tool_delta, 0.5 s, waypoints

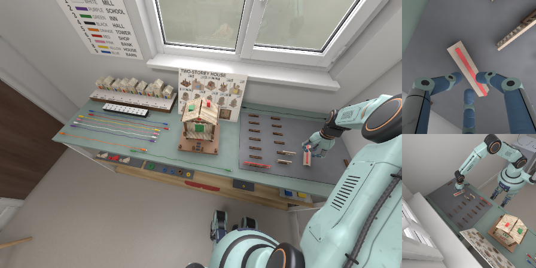R 606 667 318, 18 98 -9, -8 10 99, 27, tips 0 -22 146, 18 11 146, -18 11 146. Base. Camera 1478, 0 84 54, 100 0 0

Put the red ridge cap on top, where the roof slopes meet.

R510514499518469501502t500500501i501500500m498501500 B500500500
